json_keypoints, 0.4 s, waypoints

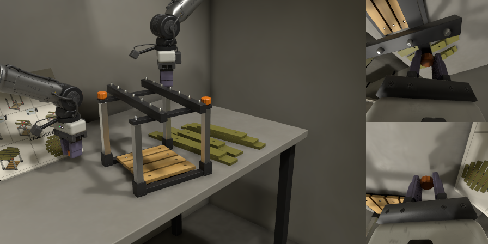R -121 0 799, 0 0 -100, -94 -34 0, 27. L -105 320 977, 0 0 -100, -91 40 0, 27. Base. Camera 1052 -291 1317, -81 47 -35, 50 86 -1
{"right": {"points": [-120.8, -0.7, 919.4, -98.7, 7.7, 799.4, -142.9, -8.3, 799.4]}, "left": {"points": [-105.1, 319.1, 1096.5, -126.3, 329.1, 976.5, -83.3, 310.1, 976.5]}, "base": [0.0, 0.0, 0.000]}

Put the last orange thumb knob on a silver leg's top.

{"right": {"points": [-75.5, 8.9, 1019.1, -61.2, 22.0, 899.1, -90.7, -2.8, 899.1]}, "left": {"points": [-104.8, 319.1, 1095.0, -121.9, 327.6, 975.1, -87.2, 312.3, 975.0]}, "base": [0.0, 0.1, 0.000]}
